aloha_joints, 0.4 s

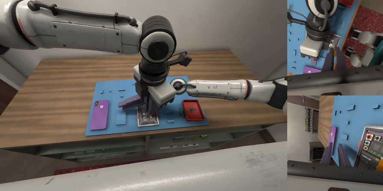R joints 63 43 -92 106 -60 23 -153, 408 51 55, 5 90 -44, -2 -44 -90, 20. L joints 102 3 -95 102 101 -83 32, 332 -59 134, 0 0 -100, -91 -41 0, 10. Torso joints 396. Base. Head -8 54. Camera 142 -10 495, 58 -8 -81, -13 -99 0
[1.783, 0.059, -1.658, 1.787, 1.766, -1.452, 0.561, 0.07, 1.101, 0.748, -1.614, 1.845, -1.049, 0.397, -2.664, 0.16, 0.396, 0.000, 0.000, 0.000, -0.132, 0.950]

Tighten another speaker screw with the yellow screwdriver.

[1.835, 0.059, -1.703, 1.805, 1.802, -1.398, 1.526, 0.00, 1.101, 0.749, -1.614, 1.844, -1.049, 0.397, -2.664, 0.16, 0.396, 0.000, 0.000, 0.000, -0.134, 0.949]
